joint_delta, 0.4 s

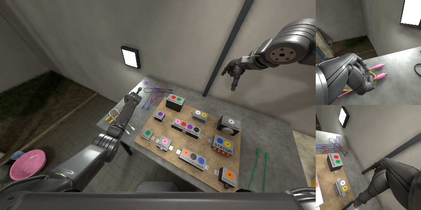R joints -18 122 25 120 90 -52 51, 489 -291 349, 0 0 -100, 100 0 0, 61, tips 13 -11 103, 13 89 104, 5 37 63, -9 34 56, -18 32 50. L joints 35 3 -20 61 -25 -65 104, 685 193 23, 49 -19 -85, -36 -93 0, 6, tips 15 -26 91, 15 -53 92, 5 -36 62, -8 -34 55, -17 -33 50. Torso joints 819. Base. Head 0 50. Camera 131 -1 619, 64 0 -77, 0 -100 0

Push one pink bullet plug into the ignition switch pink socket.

R500500500500500500500499t500500500i501500500m500499500r500500500l500500500 L572467491337477560540501t500500500i500499500m500501500r500500499l500500499 B500500500 E499500
